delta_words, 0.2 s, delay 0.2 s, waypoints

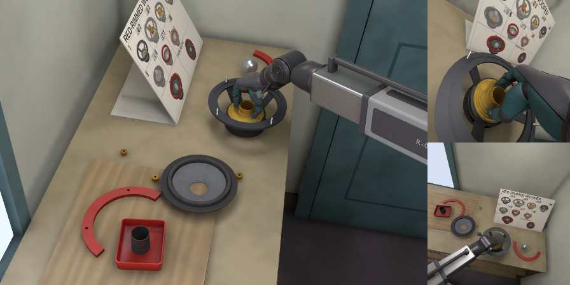R 155 993 1169, 3 100 3, -67 0 74, 47, tips 15 15 122, 24 77 123, 7 77 124, -8 29 65, -17 31 57. Base. Camera 1059, 5 70 72, 100 -7 0

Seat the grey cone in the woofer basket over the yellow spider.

R open 11t500496500i500507500m500507499r499501509l500500511 B500500500
